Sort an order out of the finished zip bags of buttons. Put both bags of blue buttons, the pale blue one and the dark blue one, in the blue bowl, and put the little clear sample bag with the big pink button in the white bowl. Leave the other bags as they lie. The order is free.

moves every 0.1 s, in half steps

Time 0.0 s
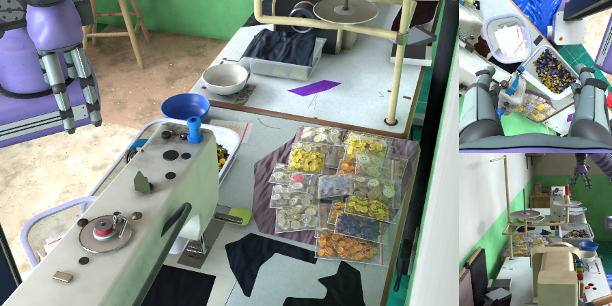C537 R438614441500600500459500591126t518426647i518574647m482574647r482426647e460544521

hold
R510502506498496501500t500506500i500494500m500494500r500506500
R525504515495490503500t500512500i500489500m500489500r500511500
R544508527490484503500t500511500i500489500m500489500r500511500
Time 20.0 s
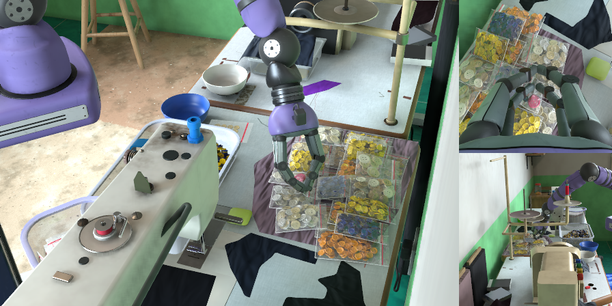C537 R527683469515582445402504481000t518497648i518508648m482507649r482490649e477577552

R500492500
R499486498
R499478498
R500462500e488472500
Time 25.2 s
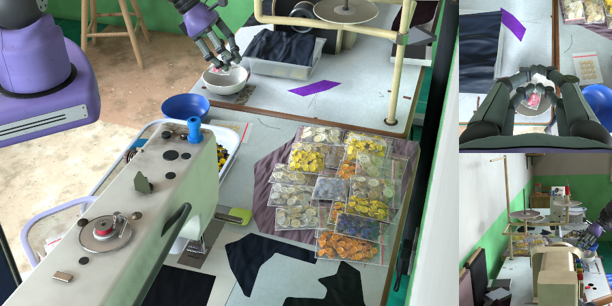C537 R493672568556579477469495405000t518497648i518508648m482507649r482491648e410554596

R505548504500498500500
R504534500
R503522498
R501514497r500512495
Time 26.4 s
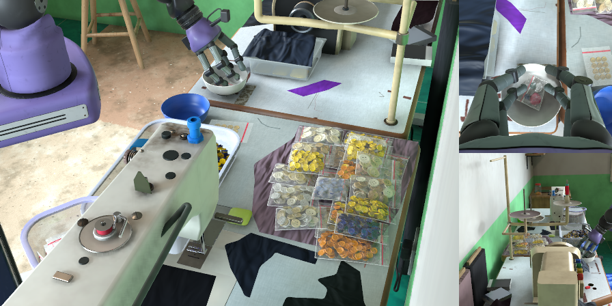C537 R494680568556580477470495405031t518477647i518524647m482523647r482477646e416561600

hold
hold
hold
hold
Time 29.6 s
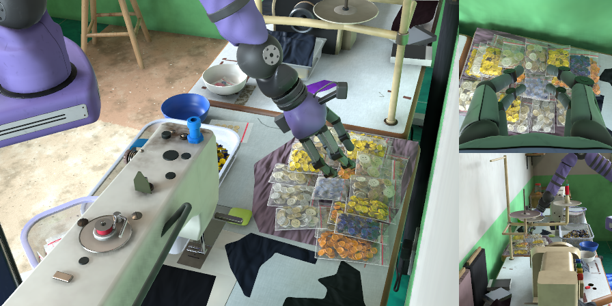C537 R543671472557582493488500401036t518474647i518526647m482526647r482474646e461553492

R500500500
hold
R500518500e516512516
R499550498e538534529
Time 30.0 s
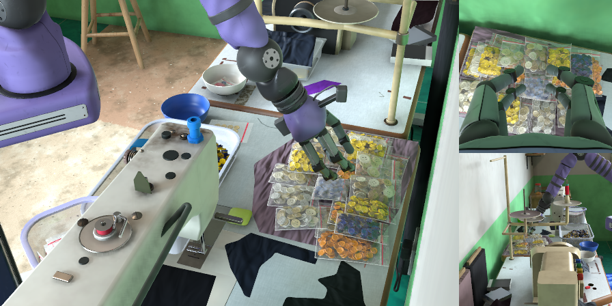C537 R544674472557582493488500401036t518474647i518526647m482526647r482474646e463554494

R502560499e542542528
R500544496
R498524497
R500516500
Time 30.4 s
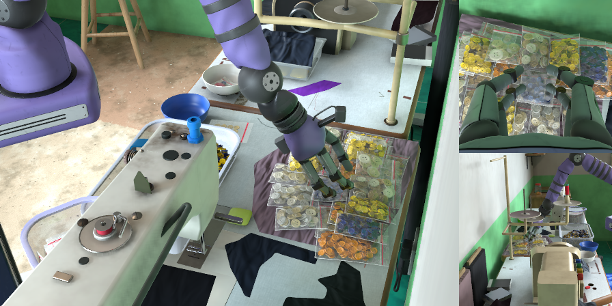C537 R544683472557582493488500401036t518474647i518526647m482526647r482474646e469561498

R500508500
hold
hold
R498500501t500504500i500497500m500497500r500502500
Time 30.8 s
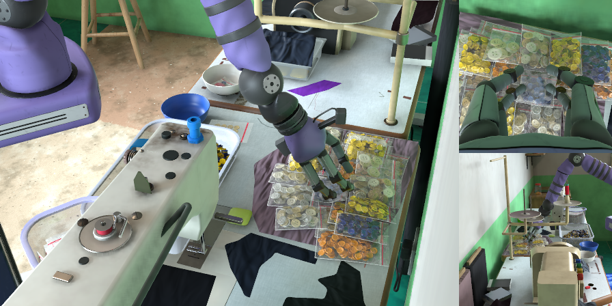C537 R544684472557582493488500401036t518474647i518526647m482526647r482475646e470562498

Rt500506500i500494500m500495500r500504500
Rt500506500r500504500
Rt500506500i500494500m500495500r500504500
Rt500506500i500494500m500495500r500504500
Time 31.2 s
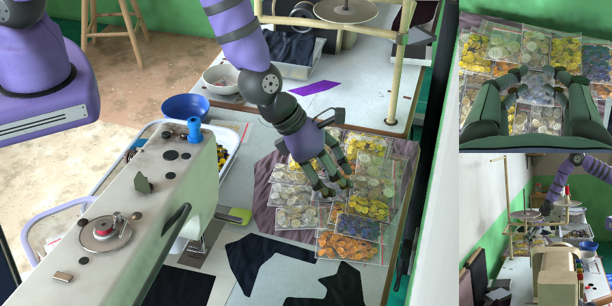C537 R543684472557582493488500401021t518482647i518519647m482521647r482479646e470562499

Rt500506500i500494500m500495500r500505500
Rt500506500i500494500m500494500r500505500
Rt500506500i500494500m500494500r500505500
Rt500506500i500494500m500494500r500505500
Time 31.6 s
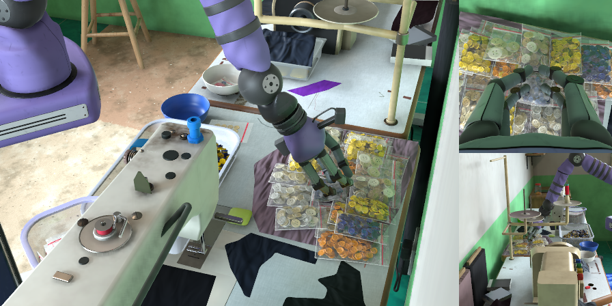C537 R544684472557582493488500401006t518490647i518512647m482516647r482483647e470562499

Rt500506500i500494500m500493500r500506500
Rt500506500i500494500m500493500r500506500
R499500498t500506500i500494500m500492499r500506500
R502500499t500506499i500493499m500492498r500507499
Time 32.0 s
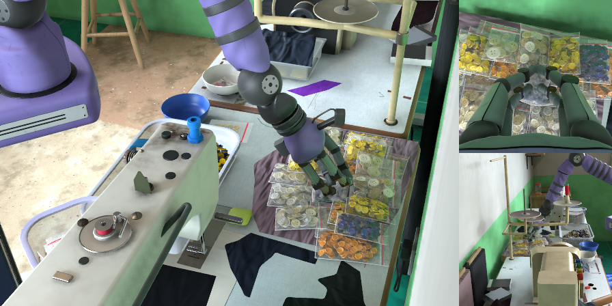C537 R543684471557582493488500401000t518495648i518508648m482510648r482487648e470562498

R501500502i500492499m500492499r500508499
Ri500492498m500493499r500508499
Rm500493499r500507499
Rm500492498r500508498
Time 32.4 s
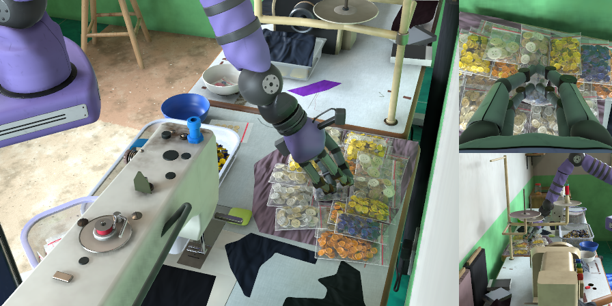C537 R544684472557582493488500401000t518495648i518507649m482508649r482491649e470562498

R500498500m500494498r500505498
Rt500508496i500487494m500489495r500511495
Rt500509496i500486494r500512495
R499498498m500488495
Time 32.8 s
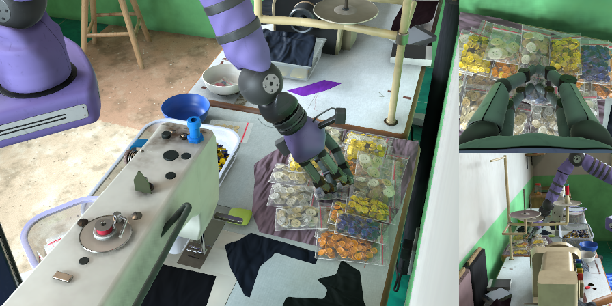C537 R544684472557582493488500401000t518496648i518507649m482507649r482490649e470562498

hold
hold
hold
R497498499
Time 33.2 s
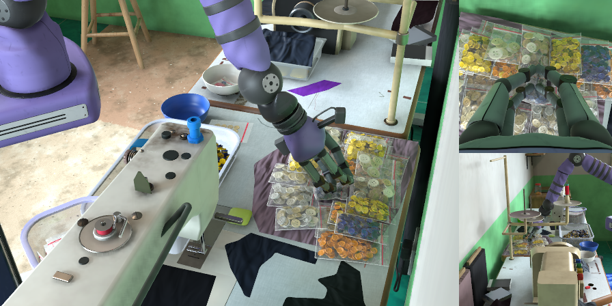C537 R543684472557582493488500401000t518496648i518507649m482507649r482490649e470562498

R499500498
R501500497
R501494497
R501486497
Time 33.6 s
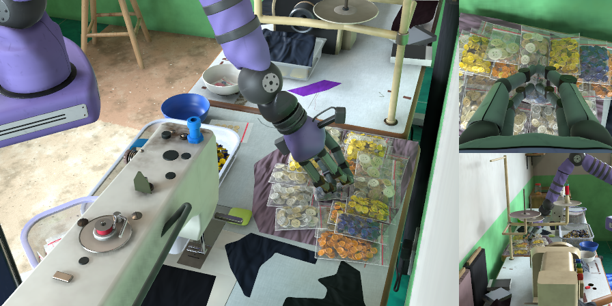C537 R544683472557582493488500401000t518496648i518507649m482507649r482490649e470561498

R500474500
R497462499
R489438502
R479416501m500489495r500513494
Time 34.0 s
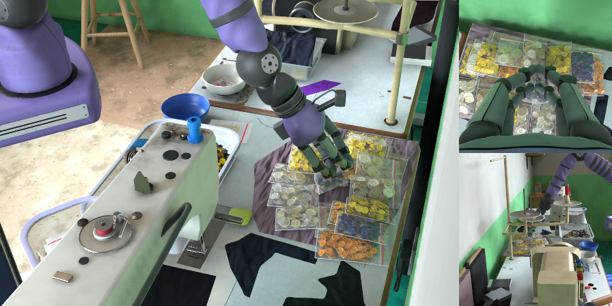C537 R542672471557582493488500401000t518496648i518507649m482506648r482490649e464555495

R481430500
R493472504
R501498506
hold
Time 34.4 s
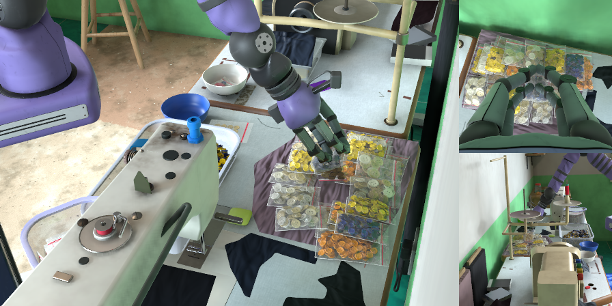C537 R541666472557582493488500401000t518496648i518507649m482506648r482489649e457548492

hold
R500500500
Re503500510
R500502500
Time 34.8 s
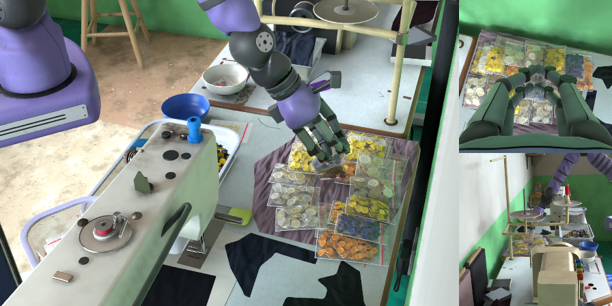C537 R541666472557582493488500401000t518496648i518507649m482505648r482489649e457548492

hold
hold
hold
hold
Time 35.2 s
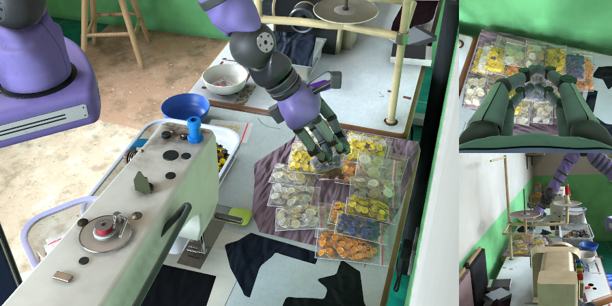C537 R541666472557582493488500401000t518496648i518507649m482506648r482489649e457548493

hold
hold
hold
hold
